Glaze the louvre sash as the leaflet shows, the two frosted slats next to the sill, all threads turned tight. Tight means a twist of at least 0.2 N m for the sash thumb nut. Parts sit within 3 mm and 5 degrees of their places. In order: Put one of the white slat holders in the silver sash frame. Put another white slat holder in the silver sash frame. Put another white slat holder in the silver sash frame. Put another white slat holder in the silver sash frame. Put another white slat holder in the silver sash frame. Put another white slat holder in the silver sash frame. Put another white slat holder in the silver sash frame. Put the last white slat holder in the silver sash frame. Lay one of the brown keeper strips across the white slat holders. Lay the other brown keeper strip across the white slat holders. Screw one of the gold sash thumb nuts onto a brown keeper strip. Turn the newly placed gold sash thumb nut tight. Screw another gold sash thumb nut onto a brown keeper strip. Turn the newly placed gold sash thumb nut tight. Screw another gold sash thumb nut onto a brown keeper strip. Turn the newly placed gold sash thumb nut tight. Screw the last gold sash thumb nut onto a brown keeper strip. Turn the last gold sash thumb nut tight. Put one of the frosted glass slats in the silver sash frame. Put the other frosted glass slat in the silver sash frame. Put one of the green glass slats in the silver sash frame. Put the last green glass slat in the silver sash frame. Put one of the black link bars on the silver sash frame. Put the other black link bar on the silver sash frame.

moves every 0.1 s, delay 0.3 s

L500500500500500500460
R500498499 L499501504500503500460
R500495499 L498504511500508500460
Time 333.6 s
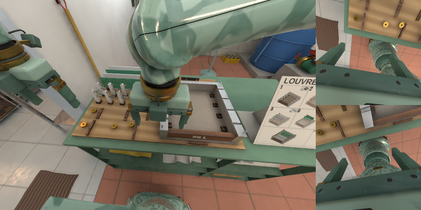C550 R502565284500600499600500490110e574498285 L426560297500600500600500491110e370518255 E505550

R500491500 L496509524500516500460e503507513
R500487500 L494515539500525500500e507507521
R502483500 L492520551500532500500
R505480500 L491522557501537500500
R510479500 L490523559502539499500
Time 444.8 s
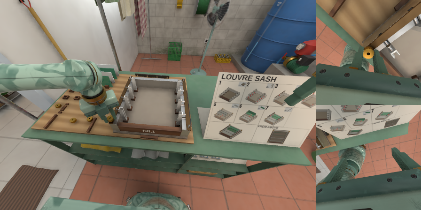C550 R597548288500600499599500490110e635515231 L450596307500600500592500540024e383531282 E505550

L500499498500557500500
L500500498500557500500
L500500498500558500500
L500500498500558500500
L500500498500558500500
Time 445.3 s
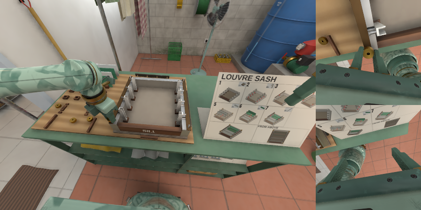C550 R597548288500600499599500490110e635515231 L450596307500600500579500438024e383536282 E505550

L500500498500558500500
L500500498500558500500
L500500498500557500500
L500500498500557500500
L500500498500558500500
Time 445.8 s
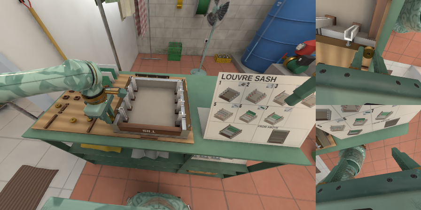C550 R597548288500600499599500490110e635515231 L450596307500600500482500402024e383541282 E505550

L500500498500558500500
L500500498500558499500
L500500498500557499500
L500500498500557500500
L501500498500558500500
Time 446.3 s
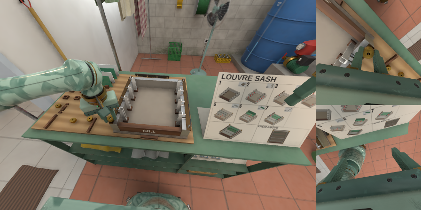C550 R597548288500600499599500490110e635515231 L450596307499600500405499470024e383546282 E505550

L501500498500558499500
L500500498500557499500
L500500498500557499500
L500500498500558499500
L501500498500554499500
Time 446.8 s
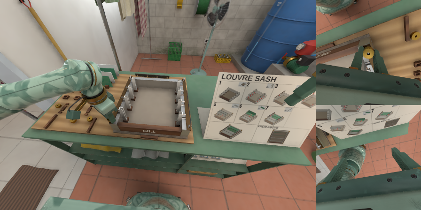C550 R597548288500600499599500490110e635515231 L450596307500600500436500577024e384553281 E505550

L501500498500534500500
hold
hold
hold
L500499499
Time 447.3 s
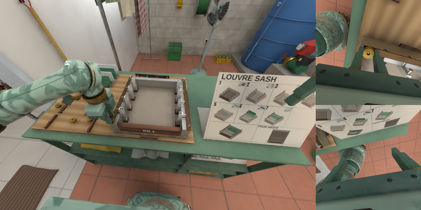C550 R597548288500600499599500490110e635515231 L450596307500600500504500600024e386557281 E505550

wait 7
L500499499500500500511
hold
hold
L500500500
L500500500500495500500
L500500499500475500500
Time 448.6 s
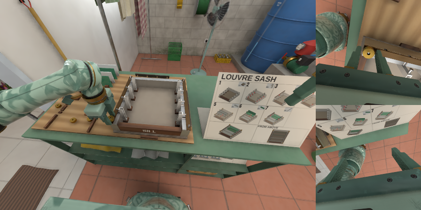C550 R597548289500600499599500490110e635515231 L450596307500600500504500600035e386557281 E505550

L500500499500455500500
L500500499500446500500
L500499499500444500500
L500499499500444500500
L500499499500445500500
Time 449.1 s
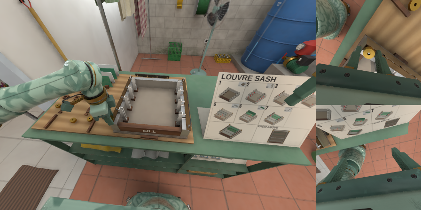C550 R597548288500600499599500490110e635515231 L451596307500600500459500591035e385555281 E505550

L500499500500445500500
L500500500500444500500
L500500500500444500500
L500499499500445500500
L499499499500445500500
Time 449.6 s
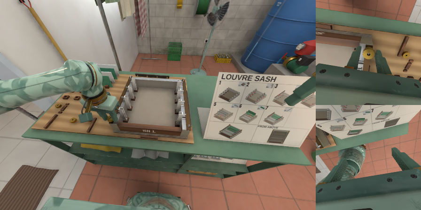C550 R597548288500600499599500490110e635515231 L451596307500600500400500508035e384548282 E505550

L500499500500445500500
L500499500500444500500
L500499500500444500500
L500500499500445500500
L500500499500445500500
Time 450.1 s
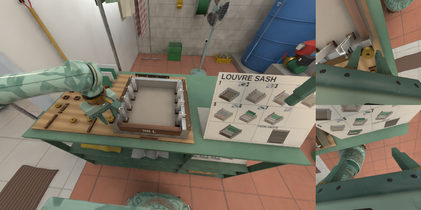C550 R597548288500600499599500490110e635515231 L450596307500600500453500412035e383541282 E505550

L500499500500445500500
L500499500500445499500
L500499499500445499500
L500499499499444500500
L500500500499444500500
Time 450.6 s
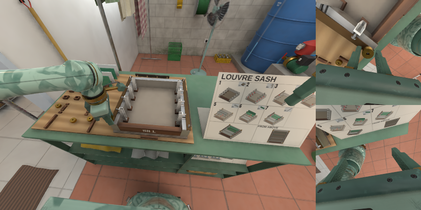C550 R597548288500600499599500490110e635515231 L450596307500600500544500410035e383538282 E505550

L500500500500444500500
L500499499500445500500
L500499499500445500500
L500499500500444500500
L500500500500449500500
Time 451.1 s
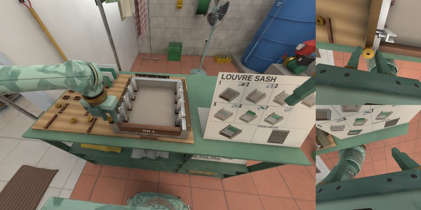C550 R597548288500600499599500490110e635515231 L450596307500600500600500495035e383533282 E505550

L499500500500471500500
L500499499500491499500
L500499499
L500500500500500500500
L500500500
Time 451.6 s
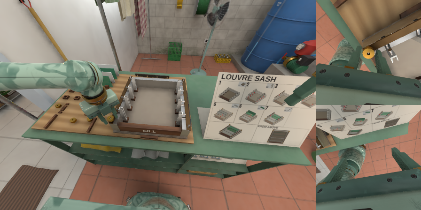C550 R597548288500600499599500490110e635515231 L450596307500600500574500567035e384529282 E505550

hold
L499499499500500500465
hold
hold
hold
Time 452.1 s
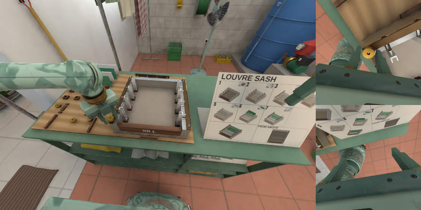C550 R597548288500600499599500490110e635515231 L451596307500600500574500568035e384529282 E505550

L500500499500506500500
L500500499500526500500
L500500499500546500500
L500500499500554500500
L500500499500555500500
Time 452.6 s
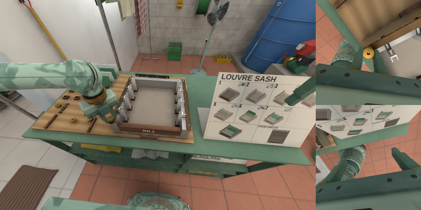C550 R597548288500600499599500490110e635515231 L450596307500600500579500561024e384529282 E505550

L500500499501555500500
L501500499501556500500
L501500499500556500500
L501500499500555500500
L501500499500555500500
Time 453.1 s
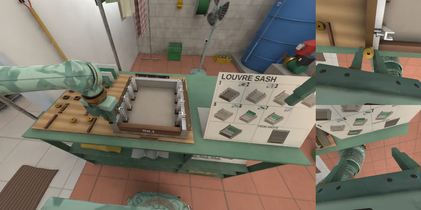C550 R597548288500600499599500490110e635515231 L450596307500600500589500455024e383535282 E505550

L501500499500556500500
L501500499500556500500
L501500499500556500500
L502500499500555500500
L502500498500555500500
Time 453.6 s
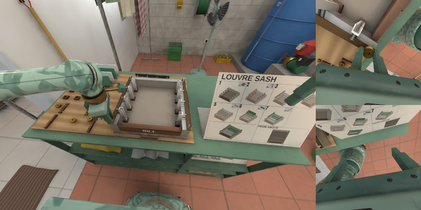C550 R597548288500600499599500490110e635515231 L450596307500600500504500400024e383539282 E505550

L502500498500556499500
L501500498500556499500
L501500498500555500500
L501500498500555500500
L501500498500556499500
